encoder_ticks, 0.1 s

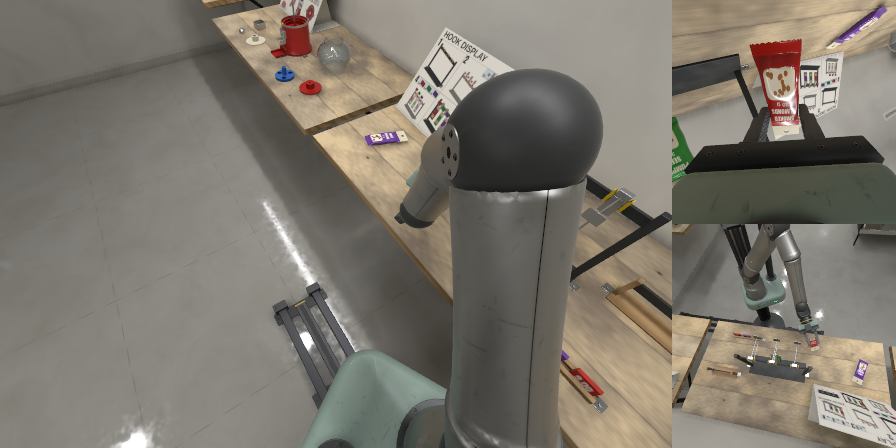R joints -45 31 -15 127 39 -43 10, 585 208 148, 92 -1 -40, 14 94 30, 42. Torso joints 494. Base. Camera -5 185 694, 49 28 -83, 49 -87 0
1538,2403,1876,3489,2495,1554,2162,42,494,0,0,2048

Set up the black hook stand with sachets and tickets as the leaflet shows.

1483,2428,1846,3493,2617,1473,2096,40,494,0,0,2048
